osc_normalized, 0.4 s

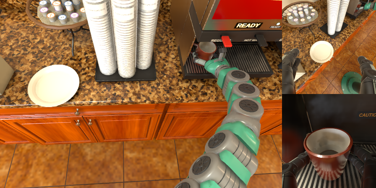R 984 -109 119, 76 54 -36, 58 -81 0, 70, tips 0 -44 145, 12 44 146, -12 43 147. L 417 446 376, 65 -24 -72, -35 -94 -1, 126, tips 0 75 145, 12 -74 147, -12 -74 147. Camera 345 -68 731, 46 18 -87, 42 -91 4

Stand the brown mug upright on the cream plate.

[-0.271, -0.200, 0.058, 0.000, 0.000, 0.000, 0.13, 0.000, 0.000, 0.000, 0.000, 0.000, 0.000, 0.000, 0.000, 0.000, 0.000, 0.000, 0.000, 0.000, 0.000, 0.000, -1.00, 0.000, 0.000, 0.000, 0.000, 0.000, 0.000, 0.000, 0.000, 0.000]
